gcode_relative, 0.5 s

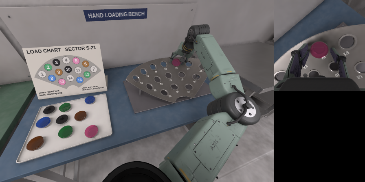R 910 -275 1003, 55 1 -83, -30 -93 -22, 69. Base. Head 0 42. Camera 239 0 1335, 74 0 -67, 0 -100 0

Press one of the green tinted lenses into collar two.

G91 G1 X-27.4 Y18.7 Z33.3 A-0.6 B1.1 C0.9 S69.1
